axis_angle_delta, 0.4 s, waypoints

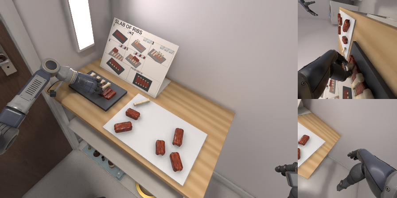R 445 -390 262, 0 0 -100, 100 0 0, 96, tips 15 -12 123, 21 106 124, 4 106 125, -13 107 122, -28 104 102. L 531 345 57, 71 -2 -70, -1 100 -4, 1, tips 17 -35 124, 17 -58 125, 7 -45 63, -10 -43 56, -22 -42 51. Base. Camera 155 -128 669, 59 29 -75, 56 -82 12

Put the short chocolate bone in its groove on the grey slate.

right position: 0.0 0.0 0.0
left position: 0.2 -0.1 -1.0; rotation: 0.27 -0.96 0.01 0.6; gripper: 0.0; thumb: 0.3 -1.8 -0.6; index: 0.2 1.9 -0.8; middle: 0.0 0.0 0.0; ring: 0.0 0.0 0.0; little: 0.0 0.0 0.0
base: 0.0 0.0 0.0
